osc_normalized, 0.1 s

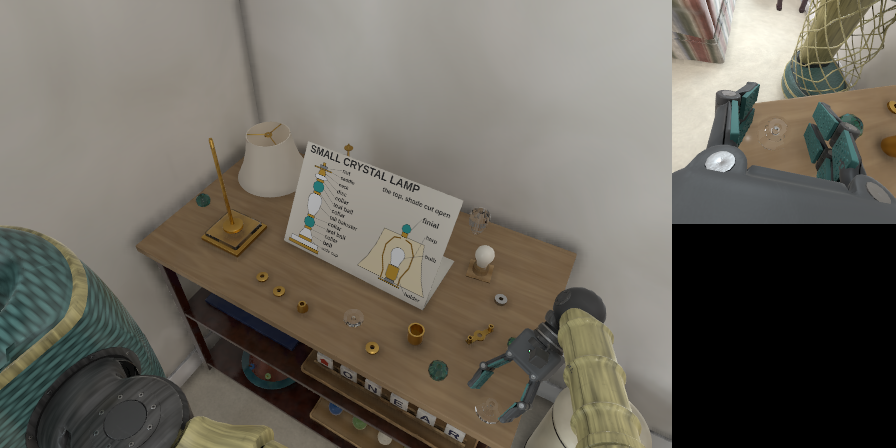R 516 -564 60, -70 32 -64, 42 91 -1, 68. Base. Camera 30 -544 943, 58 40 -71, 54 -84 -3

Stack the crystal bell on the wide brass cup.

[-0.001, 0.000, -0.050, 0.003, -0.008, 0.000, -0.22, 0.000, 0.000, 0.000]
